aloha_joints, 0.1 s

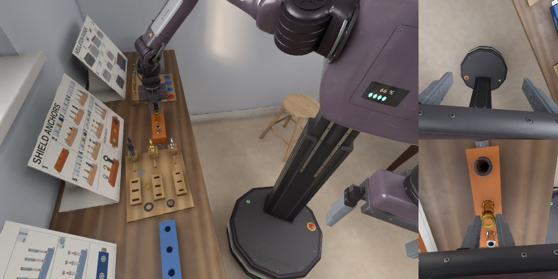R joints 68 118 -130 79 -32 20 23, 7 -688 99, 0 0 -100, -57 82 0, 23. L joints 153 -1 -131 115 -27 42 -154, 375 -20 385, 0 0 -100, 0 -100 0, 110. Torso joints 822. Base. Camera 593 -226 730, -63 -22 -75, -39 92 5
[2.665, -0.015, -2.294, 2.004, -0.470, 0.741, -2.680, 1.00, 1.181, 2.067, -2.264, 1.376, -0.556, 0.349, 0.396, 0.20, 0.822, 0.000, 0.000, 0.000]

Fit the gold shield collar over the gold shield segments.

[2.665, -0.014, -2.295, 2.005, -0.470, 0.741, -2.681, 1.00, 1.196, 2.055, -2.291, 1.355, -0.540, 0.355, 0.398, 0.00, 0.823, 0.000, 0.000, 0.000]
